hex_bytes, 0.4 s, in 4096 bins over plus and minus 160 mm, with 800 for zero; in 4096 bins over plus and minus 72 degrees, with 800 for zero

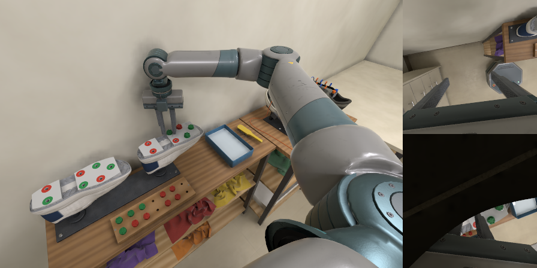R -125 471 512, 1 100 0, 100 -1 3, 30. L -649 354 -65, 0 100 0, 83 0 55, 128. Base. Head -33 44. Camera 649, 0 69 72, 100 0 0

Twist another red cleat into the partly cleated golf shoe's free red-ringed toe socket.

4AA8F271980A801679C317FC8007FF800800800000800800800800800
